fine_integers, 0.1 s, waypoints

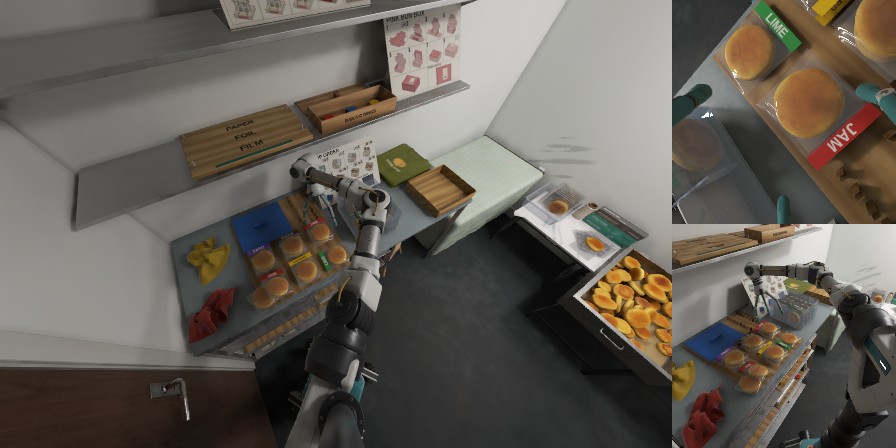R 314 -653 123, -33 28 -90, 85 -33 -41, 166, tips 0 -89 199, 78 45 199, -78 44 200. Base. Head -68 56. Camera 17 -79 1053, 20 -51 -84, -93 -37 0
31424,-65286,12307,-22601,-14926,1730,16577,0,-8906,19919,7750,4461,19944,-7754,4444,19962,0,0,0,-11903,9821

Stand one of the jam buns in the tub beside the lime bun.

35844,-63949,9507,-23796,-11729,3126,16501,0,-8927,19913,7693,4422,19917,-7737,4421,19880,12,8,-1,-11881,9825
